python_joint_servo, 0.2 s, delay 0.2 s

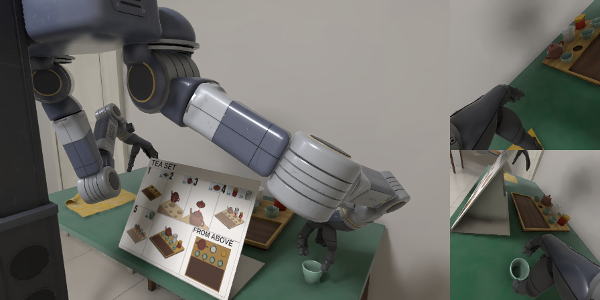R joints 88 66 -102 66 112 -77 -83, 352 -416 61, -21 12 -97, 50 87 0, 56, tips 15 11 124, 24 82 125, 7 82 125, -10 40 66, -21 39 60. L joints -34 20 69 117 9 -98 -45, 422 289 156, 0 0 -100, -98 17 0, 96, tips 15 12 123, 21 -106 124, 4 -106 125, -13 -107 122, -28 -104 102. Torso joints 633. Base. Camera -285 -604 470, 79 56 -22, 58 -81 0
right.servo_j([1.533, 1.156, -1.786, 1.158, 1.962, -1.342, -1.450])
right.gripper.move(0.056)
right.move_thumb(0.015, 0.011, 0.124)
right.move_index(0.024, 0.082, 0.125)
right.move_middle(0.007, 0.082, 0.125)
right.move_ring(-0.010, 0.040, 0.066)
right.move_little(-0.021, 0.039, 0.060)
left.servo_j([-0.587, 0.343, 1.209, 2.039, 0.152, -1.712, -0.793])
left.gripper.move(0.096)
left.move_thumb(0.015, 0.012, 0.123)
left.move_index(0.021, -0.106, 0.124)
left.move_middle(0.004, -0.106, 0.125)
left.move_ring(-0.013, -0.107, 0.122)
left.move_little(-0.028, -0.104, 0.102)
torso.move(0.633)
base.move(0.000, 0.000, 0.000)

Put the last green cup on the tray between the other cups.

right.servo_j([1.524, 1.109, -1.797, 1.113, 1.930, -1.316, -1.480])
right.move_middle(0.007, 0.083, 0.125)
right.move_little(-0.021, 0.039, 0.059)
